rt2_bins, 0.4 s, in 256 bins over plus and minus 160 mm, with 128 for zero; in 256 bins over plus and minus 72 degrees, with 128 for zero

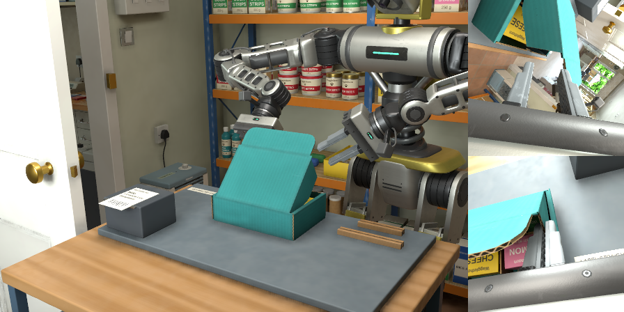R 487 -157 998, 76 13 -64, 16 -99 -1, 2. L 429 57 1041, 30 -79 -54, 44 -39 81, 32. Base. Camera 1377 749 1390, -66 -69 -29, -72 70 -4

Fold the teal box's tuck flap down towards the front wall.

0 128 128 128 128 128 128 254 129 127 134 99 142 124 180 128 128 128
